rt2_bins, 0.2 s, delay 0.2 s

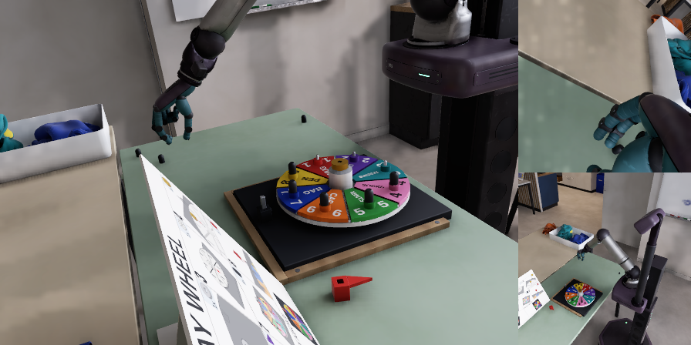R 664 -166 92, 0 1 -100, 98 -22 0, 27, tips 15 26 124, 24 68 126, 6 67 125, -10 40 66, -21 39 60. Base. Camera 758 813 448, -25 -86 -45, -93 34 -12

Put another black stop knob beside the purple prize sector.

0 136 112 113 127 127 122 183 128 128 128 128 128 128 128 128 128 128 128 128 128 128 128 128 128 128
